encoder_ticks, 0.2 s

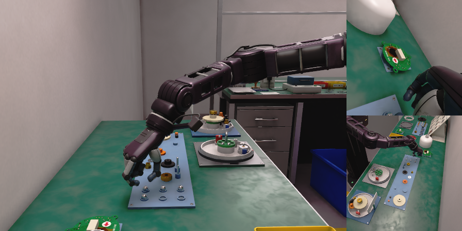R joints 81 15 -96 69 76 -42 13, 601 55 44, 0 0 -100, 70 72 0, 11, tips 15 23 91, 15 56 92, 5 37 62, -8 34 55, -18 33 50. Torso joints 599. Base. Camera 445 591 332, 16 -96 -24, -99 -16 -1
2964,2221,954,2834,2916,1568,2201,11,15,23,91,15,56,92,5,37,62,-8,34,55,-18,33,50,599,0,0,2048

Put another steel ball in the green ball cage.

2958,2218,954,2824,2912,1575,2196,11,15,23,91,15,56,92,5,37,63,-8,34,55,-18,33,51,599,0,0,2048
